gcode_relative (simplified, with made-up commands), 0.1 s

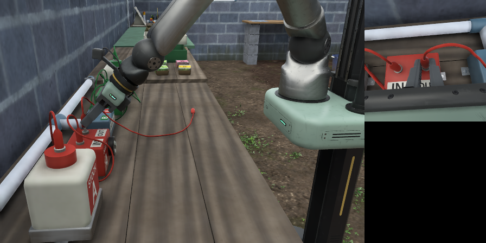R 675 174 112, 71 -1 -71, -1 -100 0, 13. Base. Camera 507 926 397, -9 -93 -37, -100 9 0

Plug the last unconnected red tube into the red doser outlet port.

G91 G1 X-0.8 Y0.1 Z-5.4 A0.0 B0.5 C0.0 S0.0
